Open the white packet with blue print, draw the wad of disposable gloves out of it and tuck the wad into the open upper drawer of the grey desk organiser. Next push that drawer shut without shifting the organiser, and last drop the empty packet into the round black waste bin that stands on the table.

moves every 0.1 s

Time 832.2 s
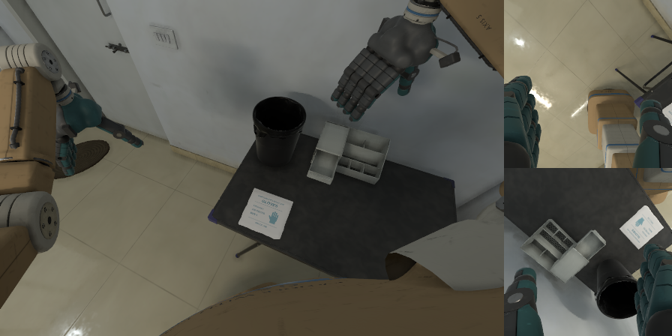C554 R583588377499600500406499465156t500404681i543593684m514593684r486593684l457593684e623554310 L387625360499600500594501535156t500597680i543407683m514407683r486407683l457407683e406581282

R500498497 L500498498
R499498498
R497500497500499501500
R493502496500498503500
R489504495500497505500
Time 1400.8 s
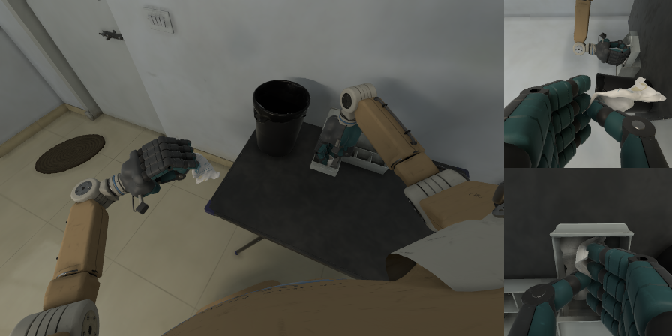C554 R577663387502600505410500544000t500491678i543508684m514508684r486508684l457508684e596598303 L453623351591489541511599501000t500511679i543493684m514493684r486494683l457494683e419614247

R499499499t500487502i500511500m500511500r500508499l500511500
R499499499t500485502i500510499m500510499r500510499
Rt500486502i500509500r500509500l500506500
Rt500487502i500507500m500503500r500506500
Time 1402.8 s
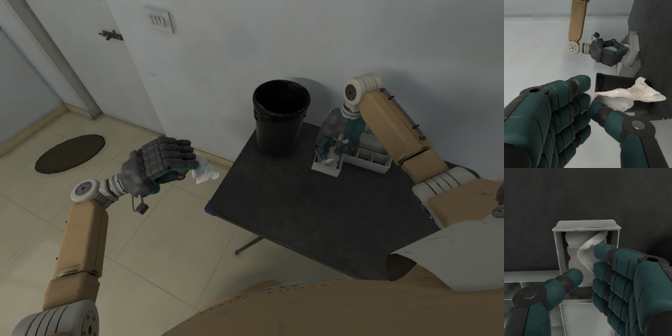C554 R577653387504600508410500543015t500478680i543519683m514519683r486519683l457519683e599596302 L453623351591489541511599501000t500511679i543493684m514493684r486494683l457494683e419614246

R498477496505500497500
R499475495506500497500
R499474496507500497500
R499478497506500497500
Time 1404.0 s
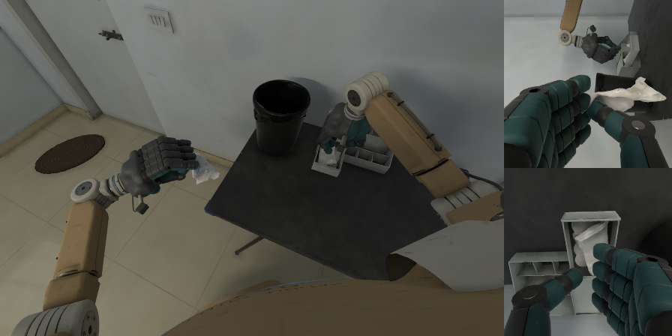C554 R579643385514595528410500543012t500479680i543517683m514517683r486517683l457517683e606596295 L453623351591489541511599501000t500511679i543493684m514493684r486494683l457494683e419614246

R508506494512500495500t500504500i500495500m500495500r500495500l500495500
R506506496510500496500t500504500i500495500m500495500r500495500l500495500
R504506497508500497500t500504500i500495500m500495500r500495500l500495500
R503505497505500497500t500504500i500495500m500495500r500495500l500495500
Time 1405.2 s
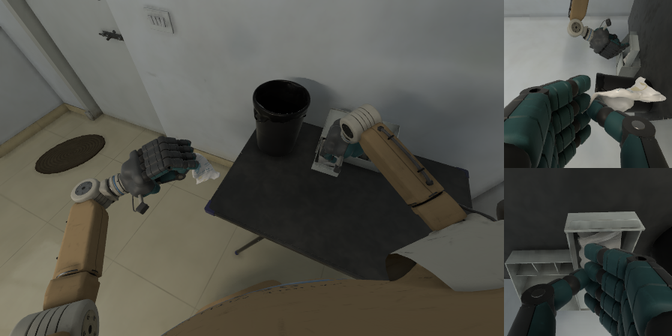C554 R582653384520588542410500543000t500490679i543505683m514505683r486505683l457505683e604605281 L453623351591489541511599501000t500511679i543493684m514493684r486494683l457494683e419614247

R500505499t500522488
R499505499
R499505498i500491496l500491496
hold
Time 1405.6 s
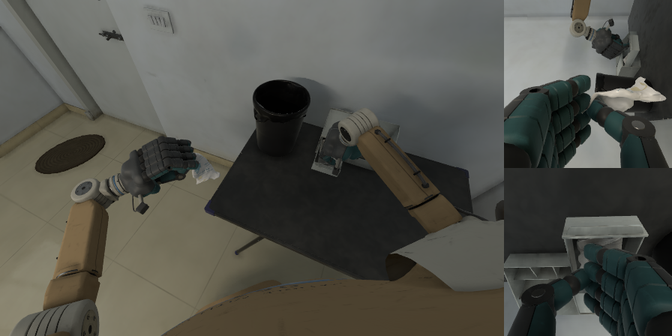C554 R582656384520588542410500543000t500491678i543504682m514504682r486504682l457504682e602606281 L453623351591489541511599501000t500511679i543493684m514493684r486494683l457494683e419614247

hold
R500498499
hold
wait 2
R500492499
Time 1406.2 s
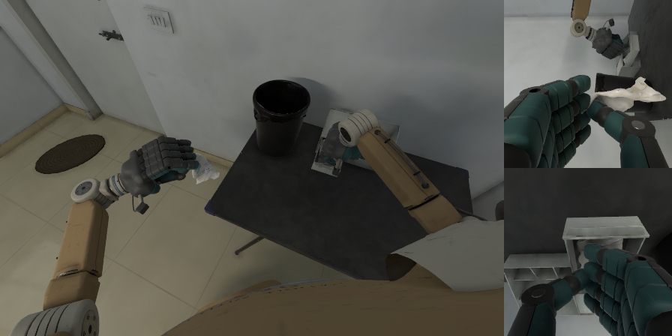C554 R582656384520588542410500543000t500491678i543504682m514504682r486504682l457504682e602606280 L453623351591489541511599501000t500511679i543493684m514493684r486494683l457494683e419614247

R500486498501501500500
R500484498
R500485498
R500484498
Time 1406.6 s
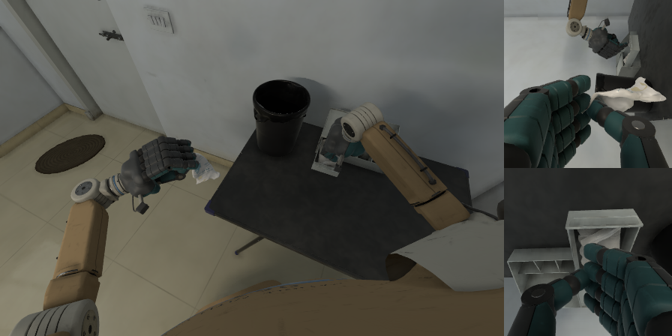C554 R582651384520588543410500544000t500491678i543504682m514504682r486504682l457504682e605604282 L453623351591489541511599502000t500511679i543493684m514493684r486494683l457494683e419614247

R499483497
R496484495
R493484494
R493483493t500519490i500492497m500492497r500492497l500492497
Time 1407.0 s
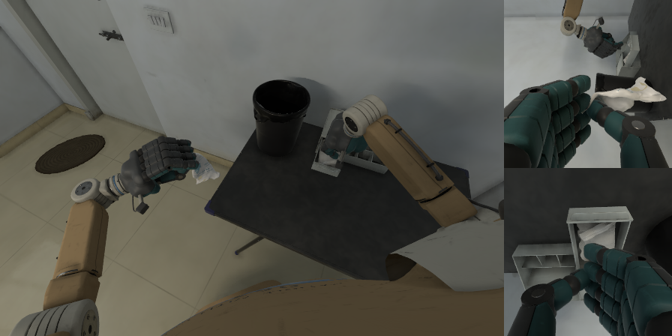C554 R580644382520588543410500544000t500491678i543504682m514504682r486504682l457504682e607602283 L453623351591489541511599501000t500511679i543493684m514493684r486494683l457494683e419614247

R493484493t500514493i500495498m500495498r500495498l500495498
R495489495t500508496i500497499m500498499r500498499l500497499
Rt500503498i500499499m500500499r500500499l500499499
Rt500498500i500501500m500503500r500503500l500501500
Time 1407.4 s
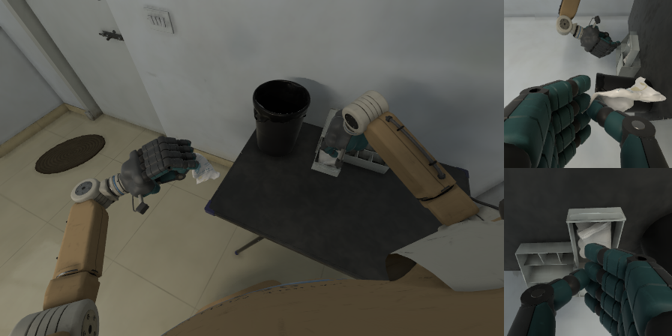C554 R579641381521588543410500544000t500490678i543506683m514506683r486506683l457506683e607601283 L453623351591489541511599501000t500511679i543493684m514493684r486494683l457494683e419614247

Rt500497500
hold
hold
R501504501498500501500t500499500
R503510503497500502500
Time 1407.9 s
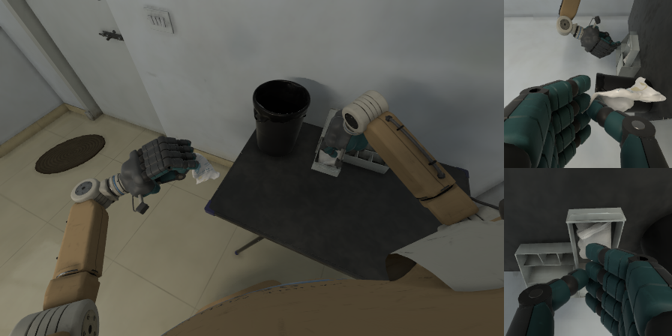C554 R579642381520589542410500544000t500487678i543507683m514507683r486507683l457507683e607601284 L453623351591489541511599502000t500511679i543493684m514493684r486494683l457494683e419614247

R504512504496500502500t500509497i500496499m500497499r500497499l500496499
R504512503496500501500t500518492i500491497m500493497r500493497l500491497
R503511503497500501500t500523488i500489495m500491495r500491495l500489495
R502511503497500502500t500516492i500492497m500494497r500494497l500492497
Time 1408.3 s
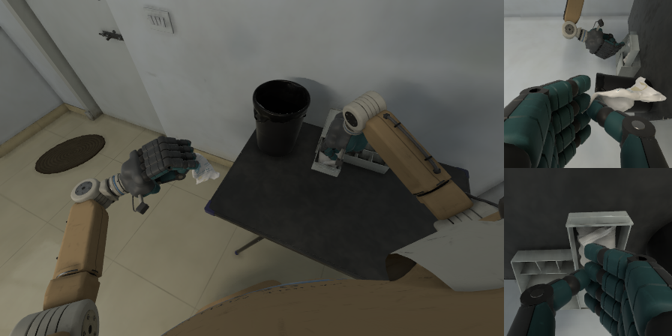C554 R580648383518591536410500544000t500491677i543505682m514505682r486505682l457505682e606601286 L453623351591489541511599501000t500511679i543493684m514493684r486494683l457494683e419614247

R502509502t500510495i500495498m500497498r500497498l500495498
R501508501498500501500t500504497i500497499m500500499r500500499l500497499
R500507499t500499500i500499500m500502500r500502500l500499500
R500506499t500495502i500501501m500504501r500504501l500501501
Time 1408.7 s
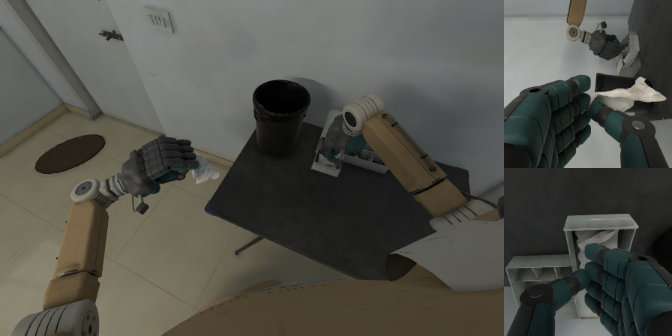C554 R581652384516593533410500544000t500490677i543506682m514506682r486506682l457506682e605602287 L453623351591489541511599501000t500511679i543493684m514493684r486494683l457494683e419614247

R500506498
R500506498
R500506499t500507497i500495499m500497499r500497499l500495499
R500506499t500518491i500490496m500492496r500492496l500490496
